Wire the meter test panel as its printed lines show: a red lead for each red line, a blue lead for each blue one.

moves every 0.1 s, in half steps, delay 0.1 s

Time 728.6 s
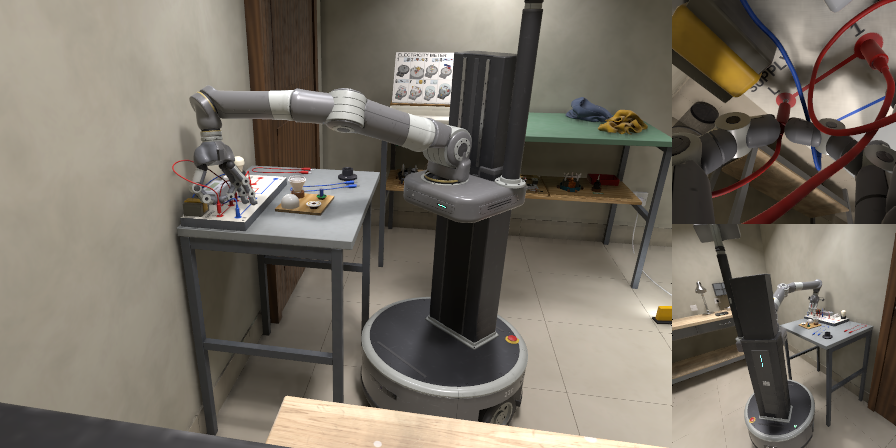C523 R414633598506597476583508555003t500484660i530595676m500511661r470595676e506567591

R500514500503500494500
R499516501504500493500
R499516501504500493500
R500520500504500493500
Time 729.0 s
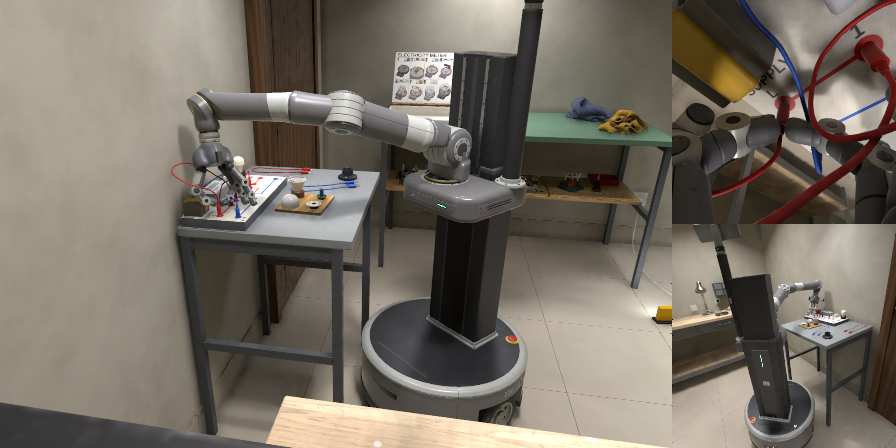C523 R414635598509597478584505555003t500484660i530595676m500511661r470595676e504569593

R500520500504502493500
R500520500
R500526500501500499500
hold
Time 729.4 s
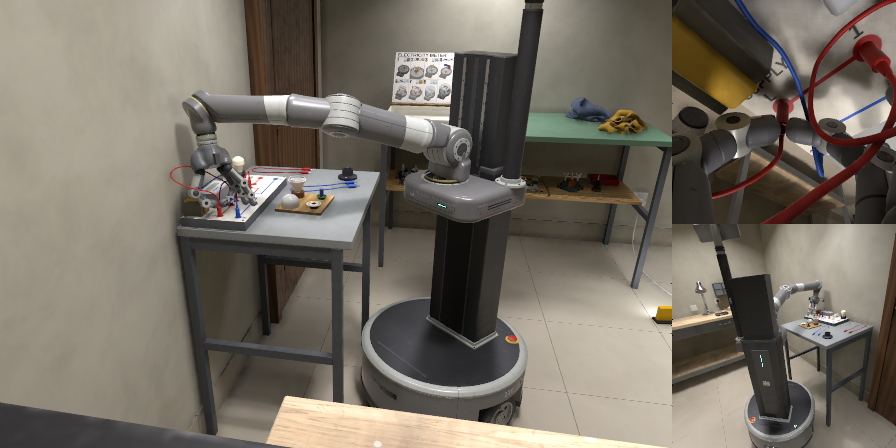C523 R414636598512597480584500554004t500485659i530595676m500511661r470595676e502571595

hold
hold
hold
R499510499t500520487i500503499m500471479r500502499
R499502499500500500500t500510492i500514493m500485489r500512494
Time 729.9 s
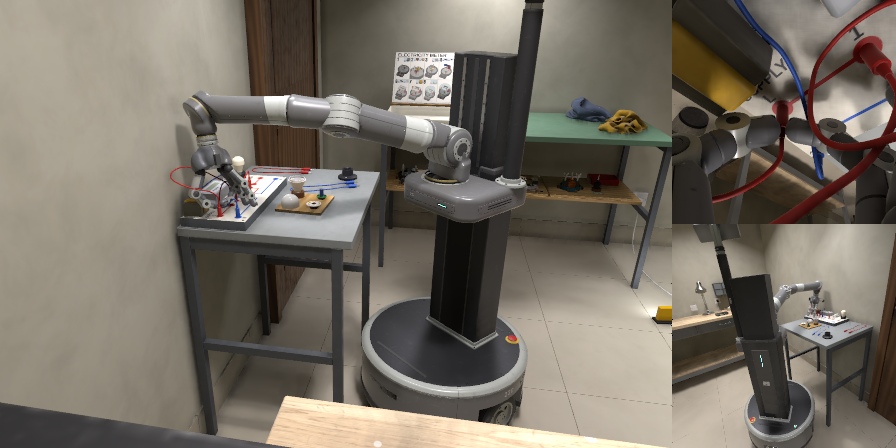C523 R414636598512597480584500554004t500485659i530596676m500511661r470595676e502571595

R499500499t500498497i500517491m500502497r500522487
R499498499t500494499i500520487m500508499r500521487
R499492499t500493500i500516489m500509500r500515489
R497484500i500513490r500510492
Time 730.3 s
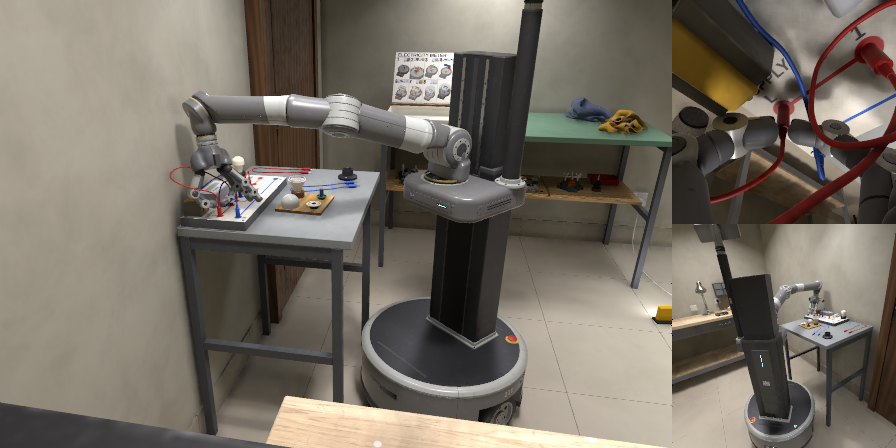C523 R413636598512597480584501554010t500482657i530615665m500515659r470617663e502571594

R497474500t500498500m500503500
R500462503m500501500r500504497
R505452509
R512450513m500499500
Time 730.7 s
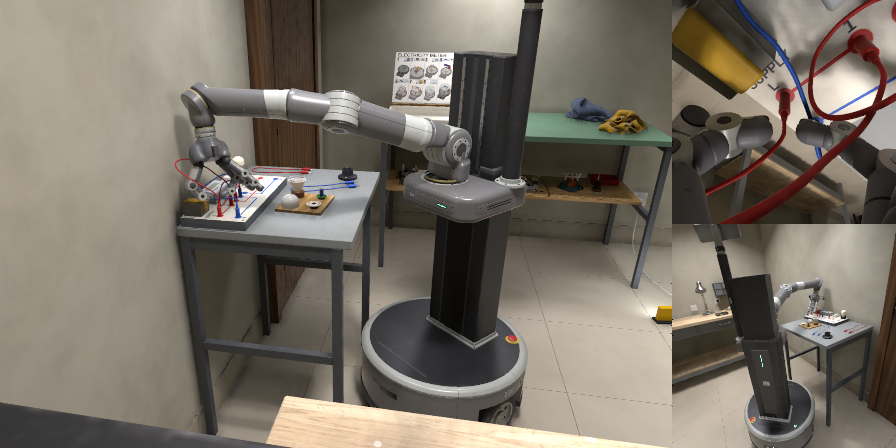C523 R413629598512597480584501554018t500479657i530624658m500520660r470625657e502569596

R523452522
R533458529
R542464532e529462484
R547468530e533464480
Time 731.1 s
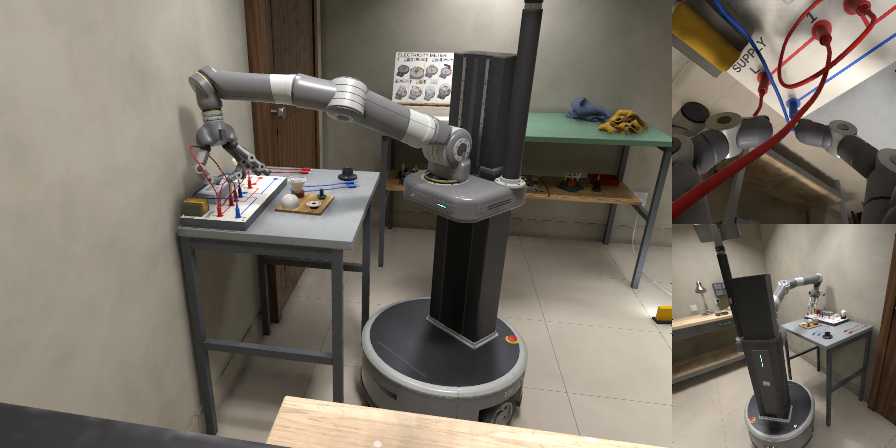C523 R419619604511597480584501554018t500479658i530624658m500519660r470625657e506561596

R552474528
R552478525
R545482521
R535488514
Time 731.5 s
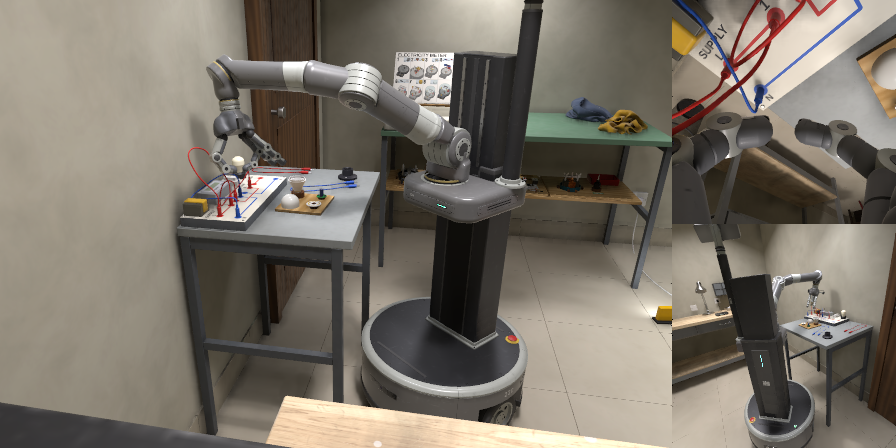C523 R430613609511597479584502554017t500479658i530624658m500519660r470625657e515552591

R524492508
R515494505
hold
R501500501
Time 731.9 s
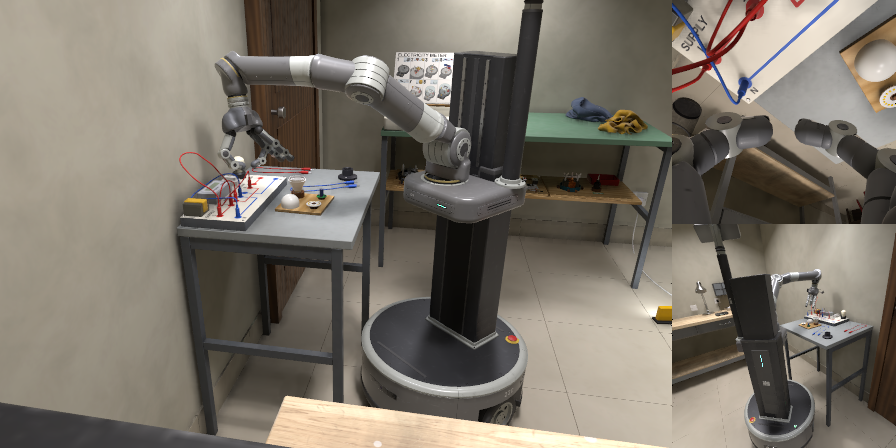C523 R435612611512597480584501554017t500479658i530624658m500519660r470625657e519547590

hold
hold
hold
R503490503500496500500
R506482506499488501500
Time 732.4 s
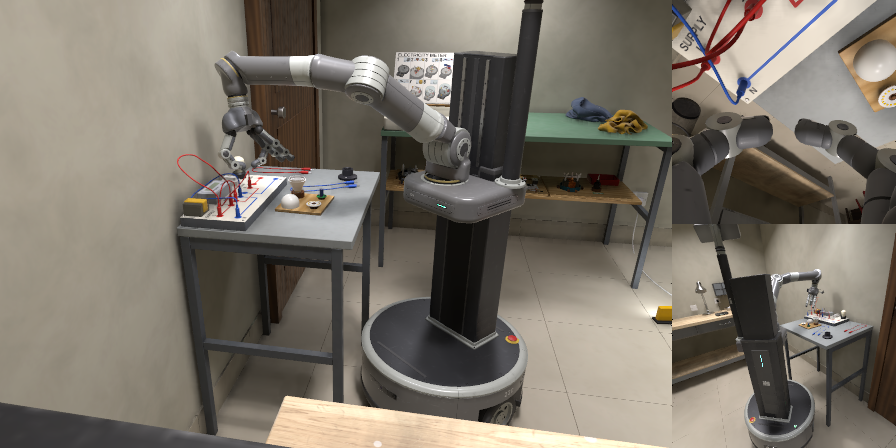C523 R435612611512597480584501554017t500479658i530624658m500519660r470625657e519547590

R514476514498476504500
R522478523497462506500
R529486530496446507500
R536496538496434510500
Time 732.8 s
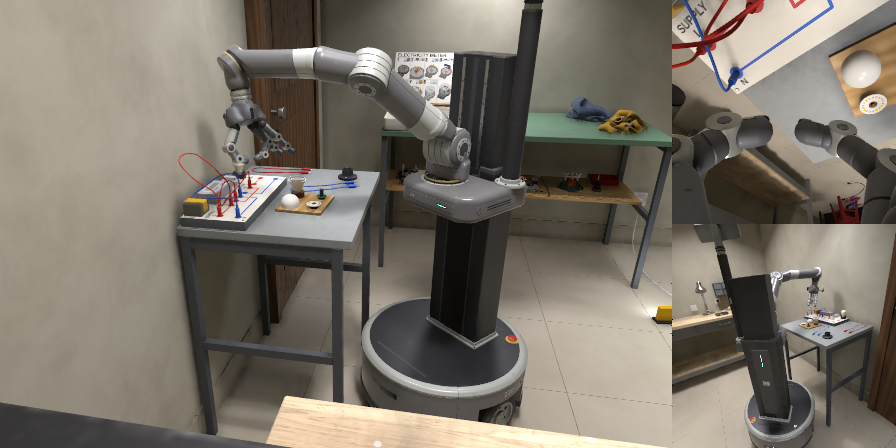C523 R438607614513597481572504569017t500479658i530624658m500519660r470625657e522542593

R539500541496428510500
R540498542494426508500e529458530
R540498545493426507500e527460532
R541500543493426507500
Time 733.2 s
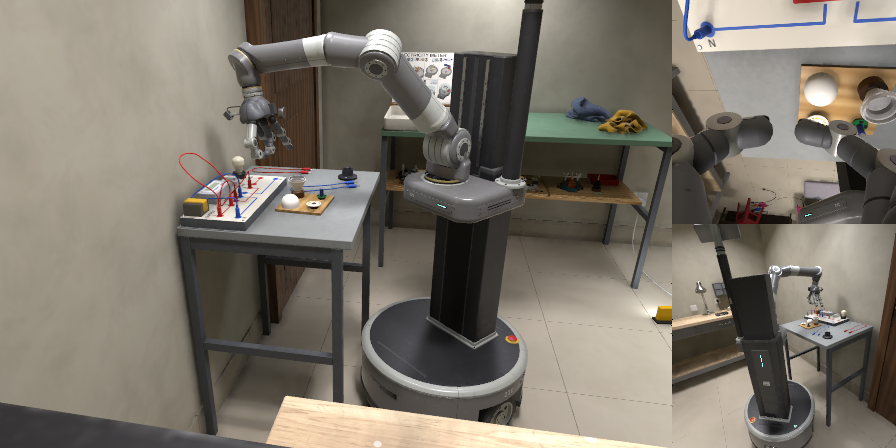C523 R447607623515598484525511596017t500479658i530624658m500519660r470625657e529532600

R541500543493426507500
R540498542493426507500
R540498542491426505500
R540500542493426504500
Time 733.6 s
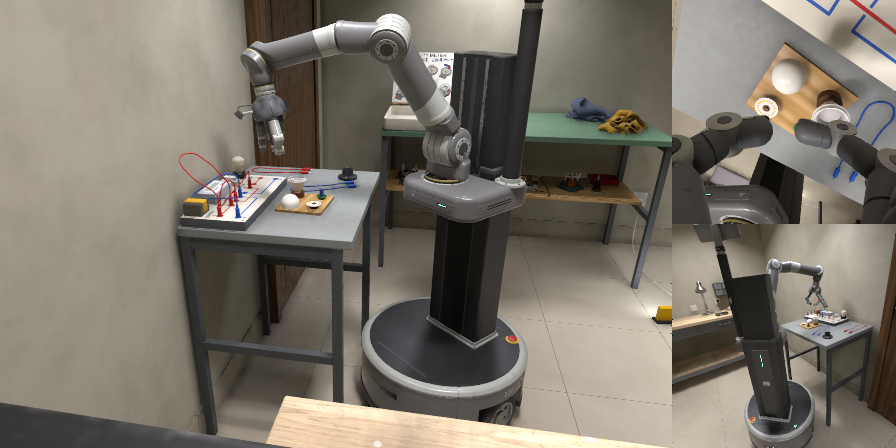C523 R456607633517598488468517593017t500479658i530624658m500519660r470625657e536523609

R538500543493426504500
R540500542491426503500
R541498543490426501500
R540498542490426501500
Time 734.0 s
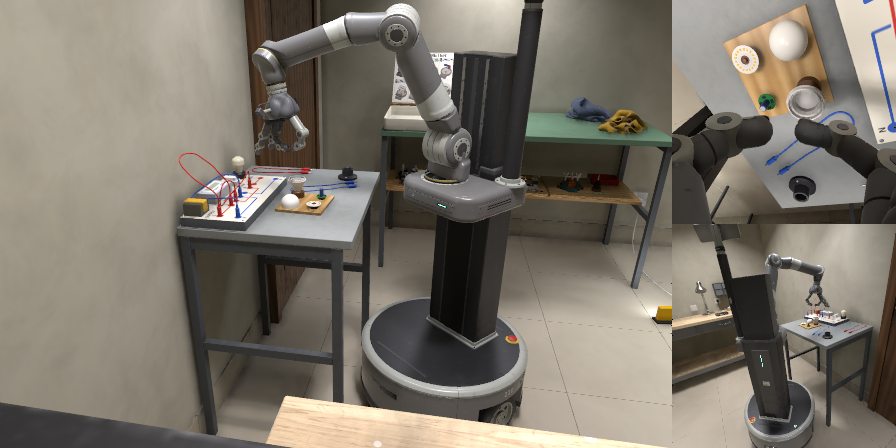C523 R465607643519598492421520558017t500479658i530624658m500519660r470625657e543516618

R540500542490426501500
R540500542489426500500
R540500545487426498500
R538500543487428498500
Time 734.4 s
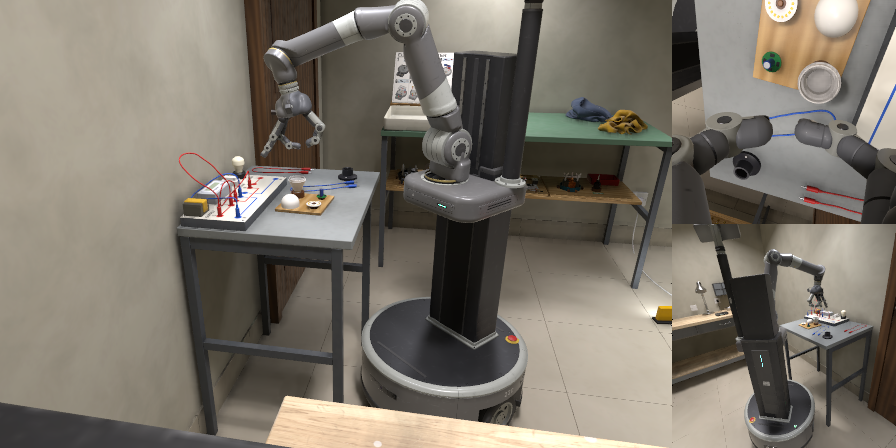C523 R475607652522597496403522503017t500479658i530624658m500519660r470625657e550512626

R540500542487428498500
R541500541487426498500
R540500542486426497500
R538500543487426495500
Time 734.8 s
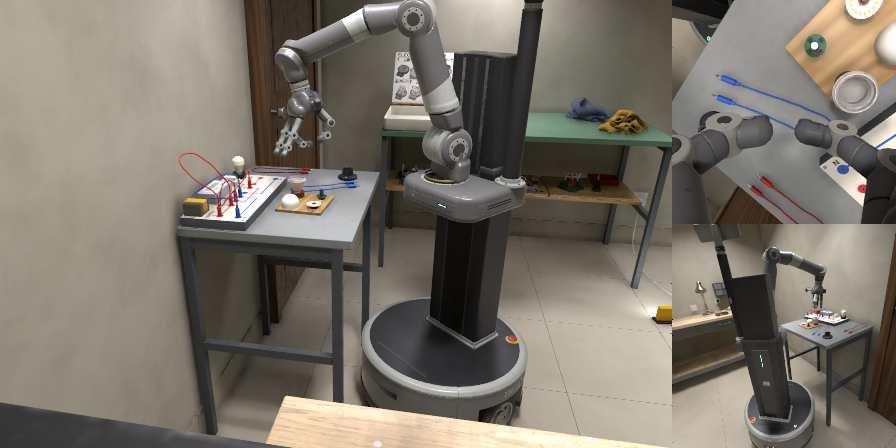C523 R484607662524597499417520448017t500479658i530624658m500519660r470625657e556510631

R540500542487428495500
R540500542485428495500
R541504543485426493500
R538510543485426493500
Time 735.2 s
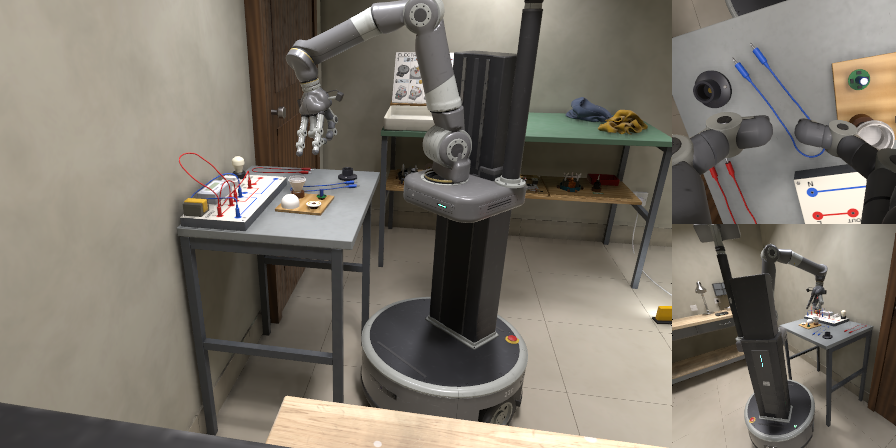C523 R493607671526596502460513409017t500479658i530624658m500519660r470625657e561508635

R540524542485428493500
R540540542485430493500
R534558539485434493500
R532572533486442494500
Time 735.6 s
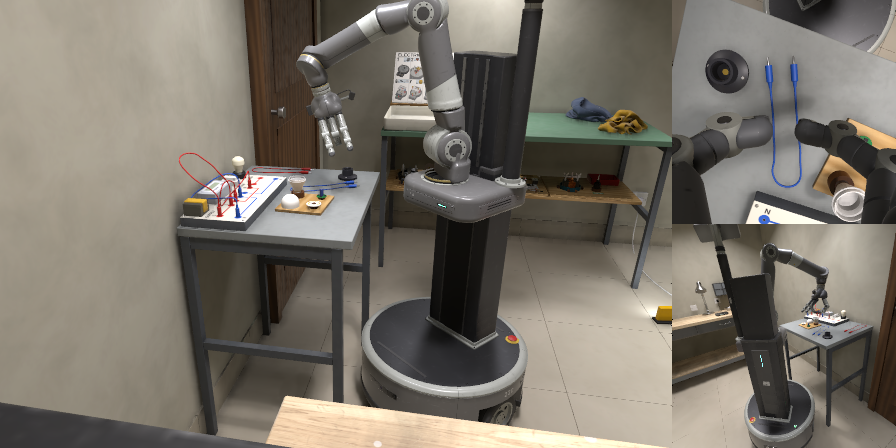C523 R502612681529595506516501401017t500479658i530624658m500519660r470625657e564507638

R523580525490456496500
R517580517494470497500e455514493
R507570507497484497500
R501556501
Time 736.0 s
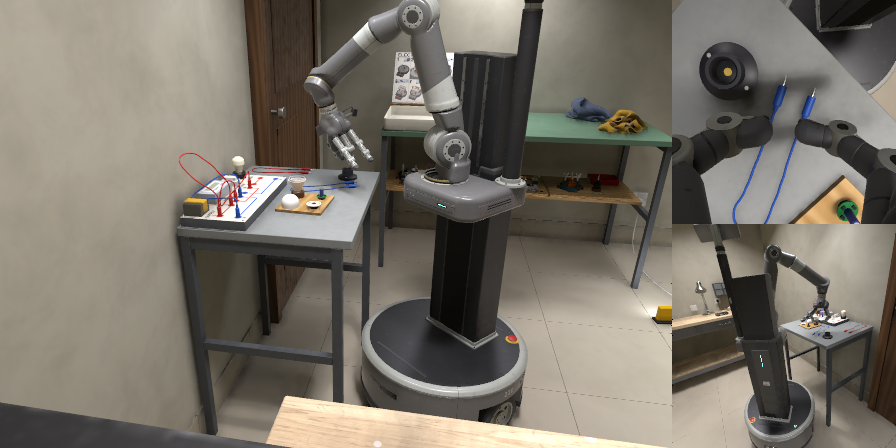C523 R508630687531595508549491413017t500479658i530624658m500519660r470625657e556510637

R501538501
R500522500
R500508500
R500502500
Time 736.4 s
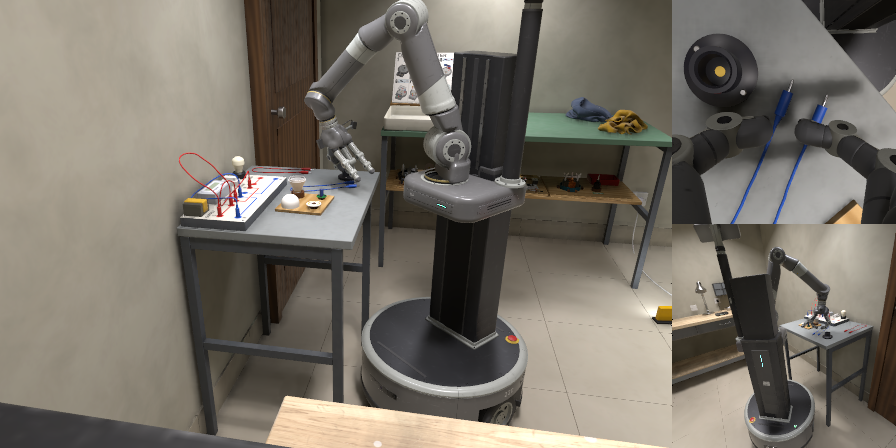C523 R508639687532595508550491414017t500479658i530624658m500519660r470625657e549512637

hold
hold
hold
hold
R501510501499502501500
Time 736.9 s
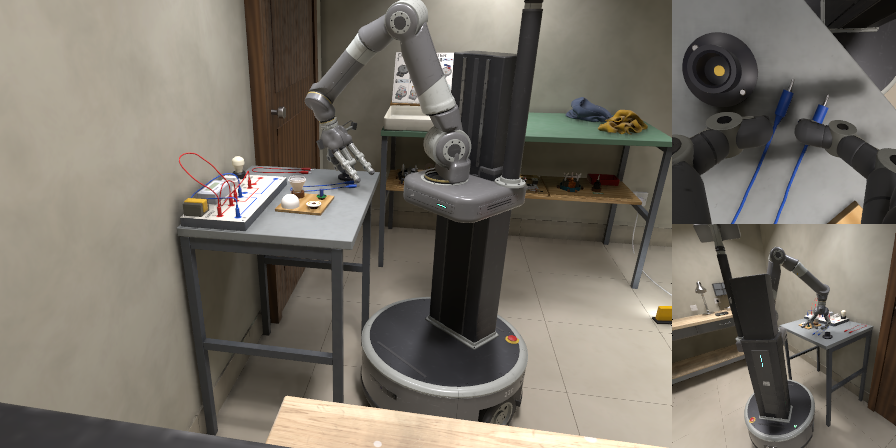C523 R508639687531595508550491414017t500479658i530624658m500519660r470625657e549512637

R503522500
R503526500500504503500
R503526500500504503500
R503524500
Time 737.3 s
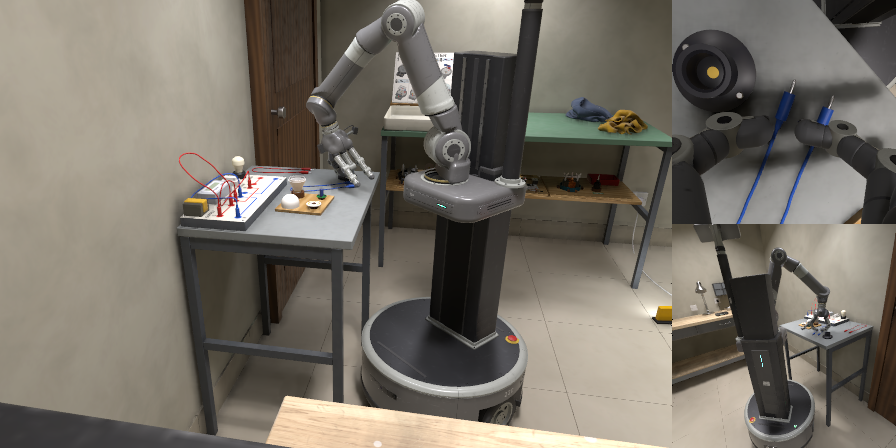C523 R509645687530595507548491413017t500479658i530624658m500519660r470625657e546513637

R500524500499500501500
R500518500
R500512500
hold
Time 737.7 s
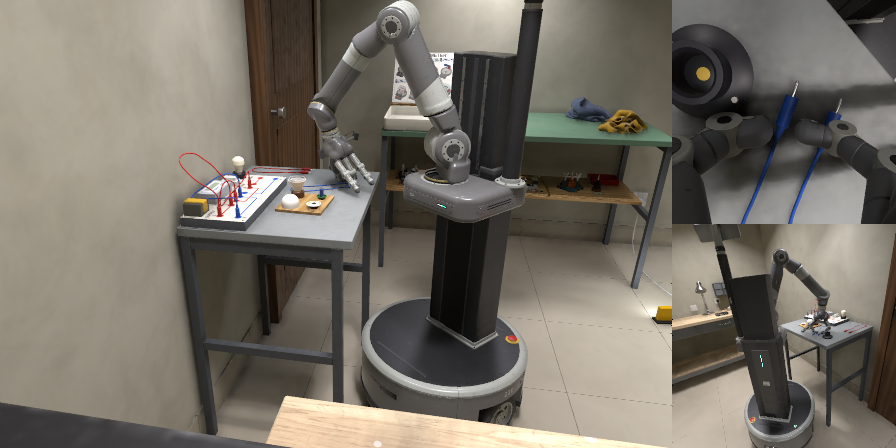C523 R509649687529595507548491413017t500479658i530624658m500519660r470625657e544514637

hold
hold
Rt500504500m500497500
Rt500505500m500496500
Rm500496500
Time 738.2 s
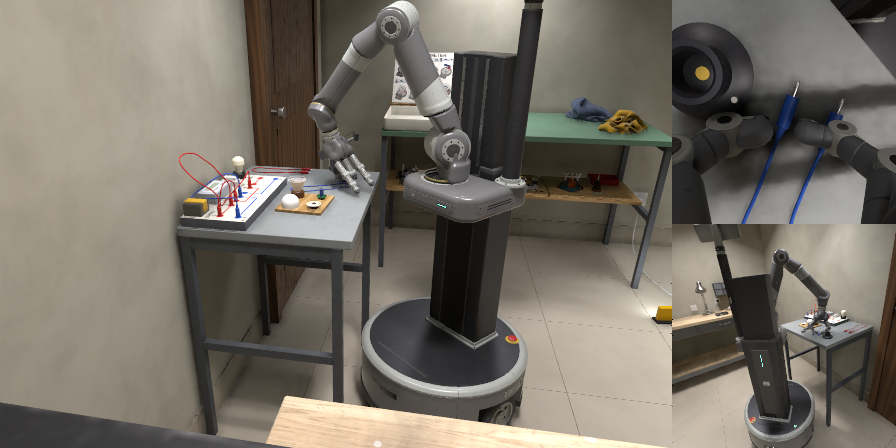C523 R509649687529595507548491413016t500479658i530624658m500518660r470625657e543515638

Rt500504500m500496500
Rt500503500m500496500
Rt500503500m500496500
Rt500499499i500501499m500499499
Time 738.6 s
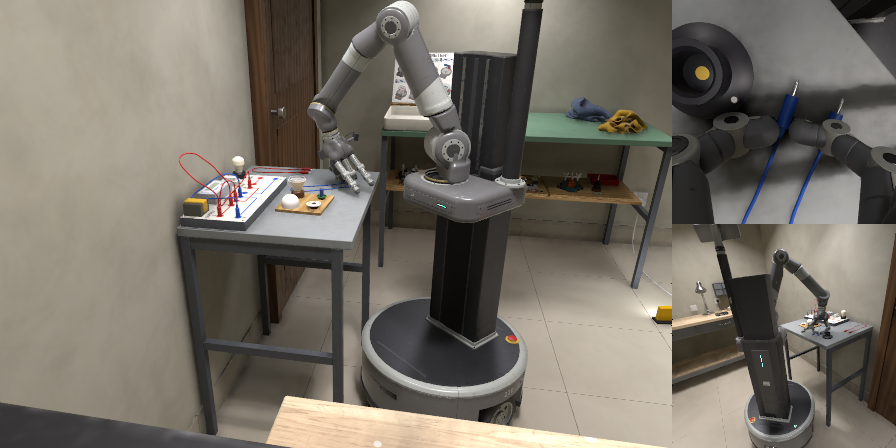C523 R509649687529595507548491413007t500484658i530624658m500514660r470625657e543515638

Rt500501498i500499501m500496497r500497503
Rt500503498i500495505m500493496r500493506
Rt500504498i500491507r500493506
Rt500503499i500492507m500496499r500492506
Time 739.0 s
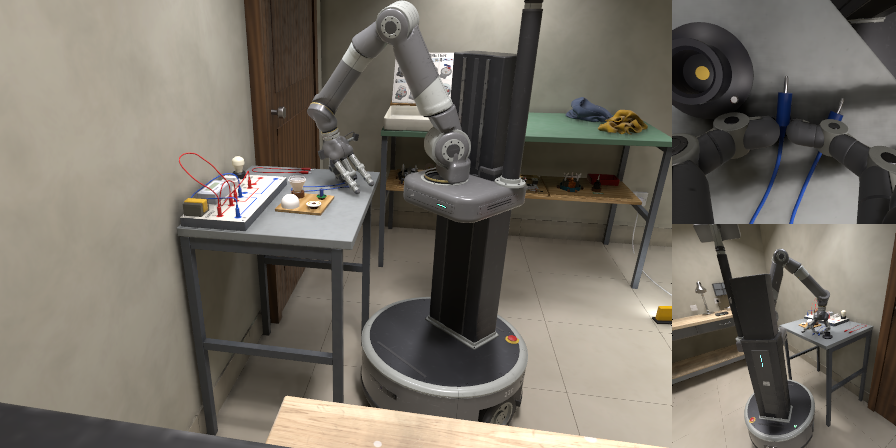C523 R509649687529595507548491413005t500484657i530621660m500512659r470622659e543515638

Rt500502500i500492506m500498500r500492506
Rt500502499i500493505r500492506
R500502500i500496503r500493505
Ri500497502m500497499
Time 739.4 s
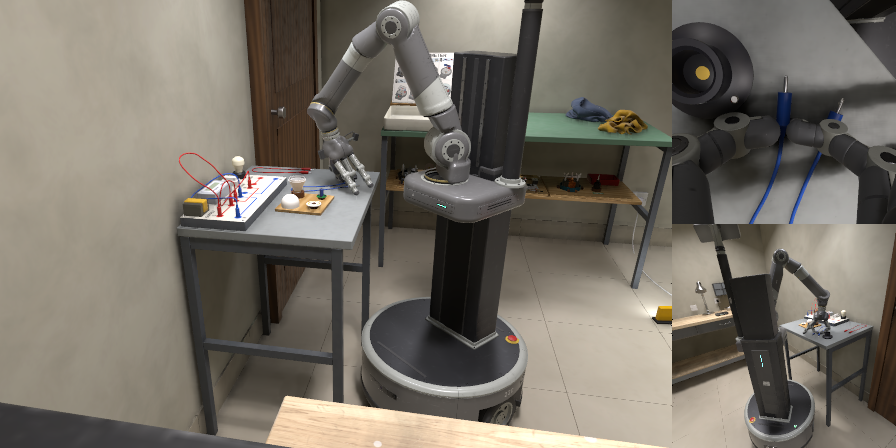C523 R509649687529595507548491413005t500484657i530611668m500512659r470613666e543514638

Rt500503499i500498501m500496498
Ri500497502m500495497r500494504
Rt500504498i500497502m500493496r500494504
Rt500507496i500497502m500488494
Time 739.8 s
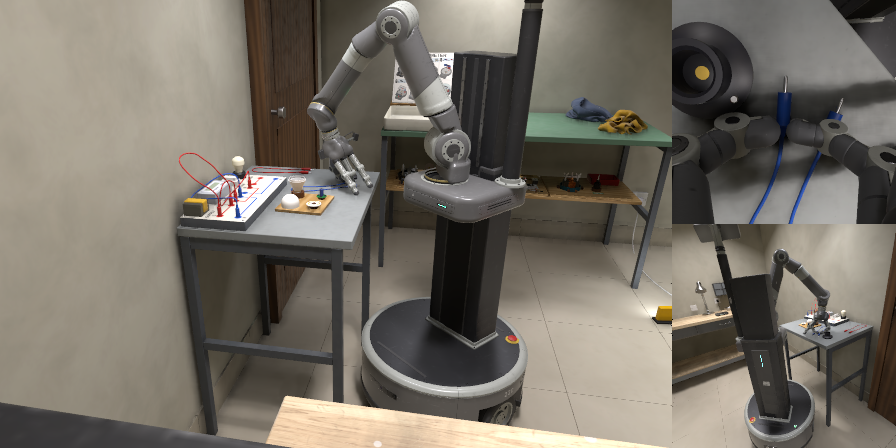C523 R509649687529595506548491413005t500484657i530607670m500512659r470612668e543515638

R500498500t500508495m500487493r500494504
R500492500t500510495i500498501m500486493r500493504
R500482500m500486492
R500464500t500509495i500498501m500488493r500495503
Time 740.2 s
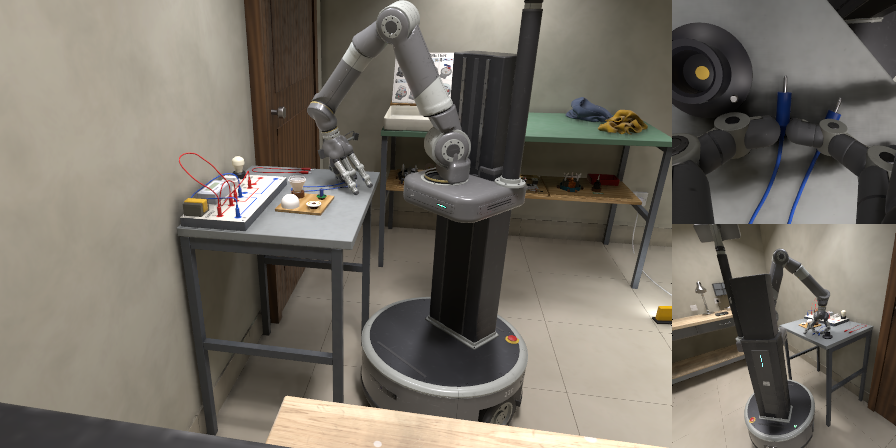C523 R509648687529595506548490413004t500484658i530605672m500512660r470608670e544514638

R497444500503504500500t500506497i500497501m500492496r500494503
R493426498504514502500t500505497m500493496
R486416494507524502500t500506496i500497501m500491495
R476416489511538500500t500507496i500496502m500490495r500496502
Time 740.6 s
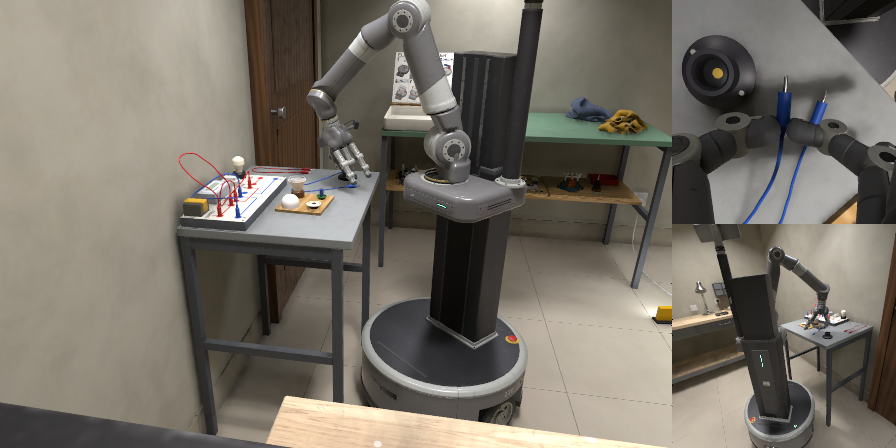C523 R508636687529596507544493411004t500485658i530601674m500512660r470600674e553511637

R468424486516552502500t500508495i500495502m500488493
R462440486518562502500t500509495m500487493r500497501
R461458485520568503500t500510494i500497501m500485492
R461478485520570503500r500498500
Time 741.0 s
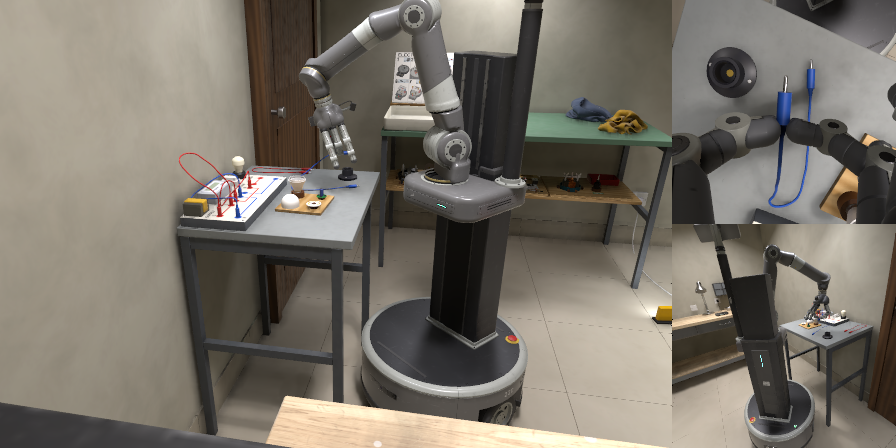C523 R501619684529596506509504400004t500485658i530596676m500512660r470596676e558509636

R462492486520570503500m500485491
R462498489521570505500e461514476
R464500488521570505500
R466500488520570503500
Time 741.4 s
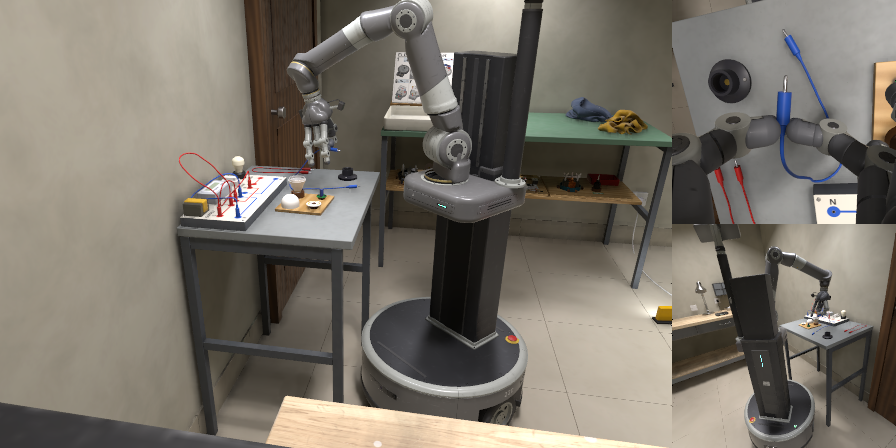C523 R493616682529595506455519413004t500485658i530595676m500512660r470594676e551511633

R468500492520570503500
R468502492521568505500
R469502491521568505500
R472500494521570505500
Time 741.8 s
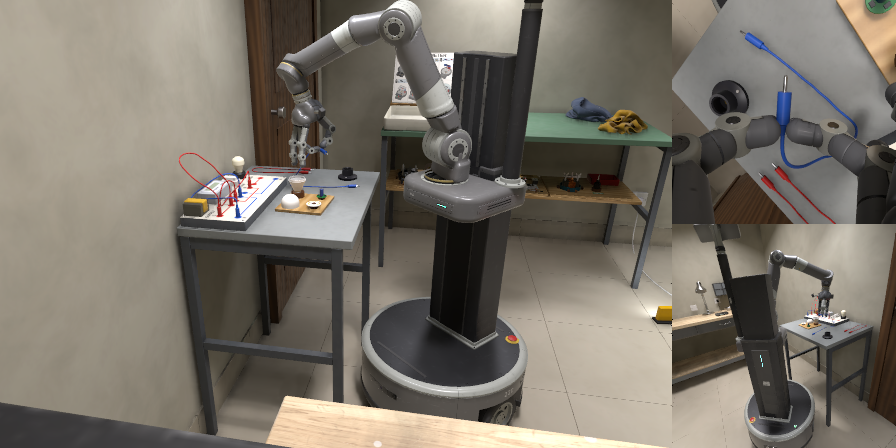C523 R485616679530595505417529453004t500485658i530595676m500512660r470594676e543515628

R472500496521570505500
R473500495520570503500e464526471
R473500495520568503500e463528469
R475500497520568503500e465528472
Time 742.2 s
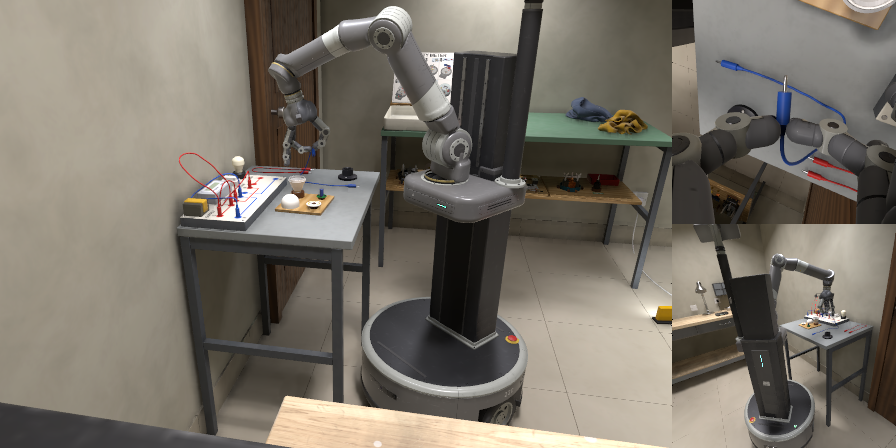C523 R479616678530595504405530508004t500485658i530595676m500512660r470594676e535520622

R477500499521570502500
R476500501523570503500
R477500499521568505500
R482506501520570503500
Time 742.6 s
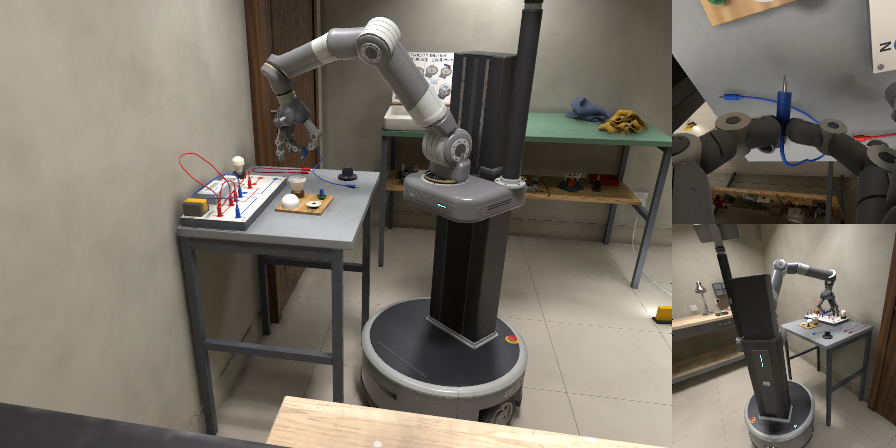C523 R473617678530595504424522561004t500485658i530595676m500512660r470594676e527527616

R482514504521570502500
R480530505521568502500e454552469
R483546505521568502500e451560466
R486560505520564503500e453566470
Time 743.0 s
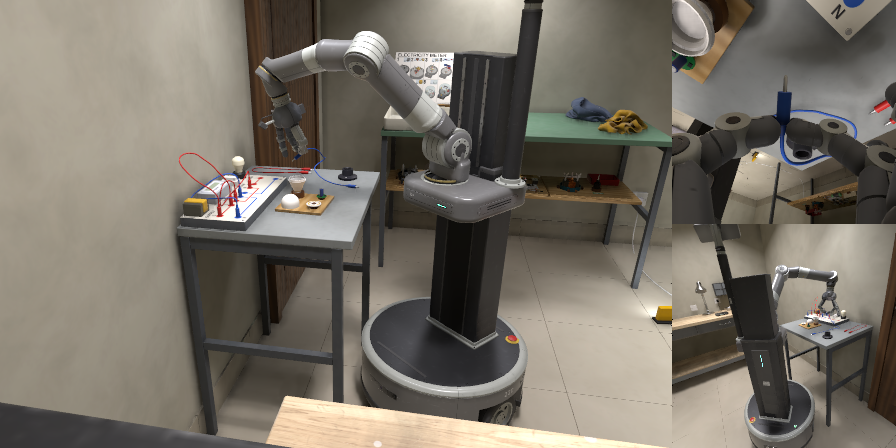C523 R469620678531595503467508594004t500485658i530595676m500512660r470594676e518536610

R489568505517558503500
R490564504516546502500
R493554504513534502500
R497538503507518502500
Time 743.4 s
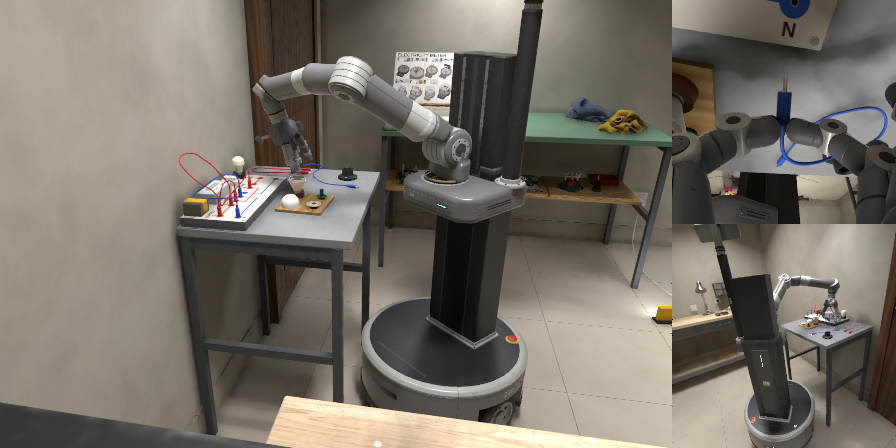C523 R466634680531595502511494599004t500485658i530595676m500512660r470594676e508551605

R500522500501508501500
Rt500509494m500487493
R500502500t500506496i500499501m500492496r500499501
Rt500505497m500493497
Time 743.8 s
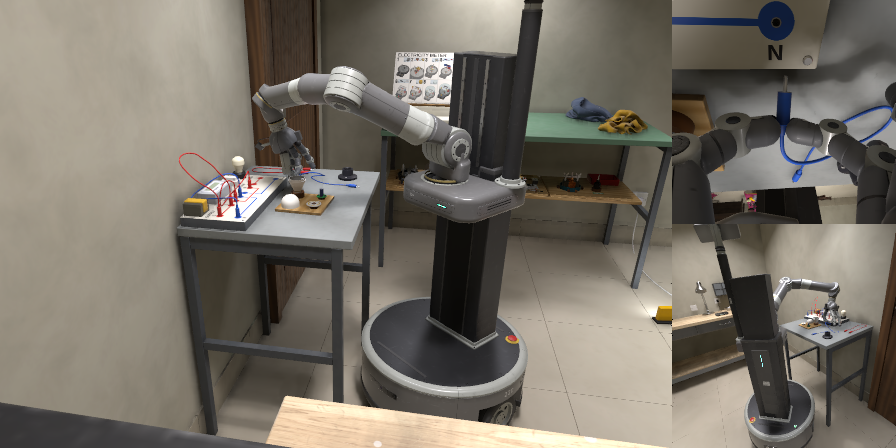C523 R465640680531595502521491597004t500485658i530595676m500512660r470594676e506555604

Ri500499500
Rt500506496i500501499m500492495r500501500
R497498500t500508495m500488493r500502499
R493498501r500501499
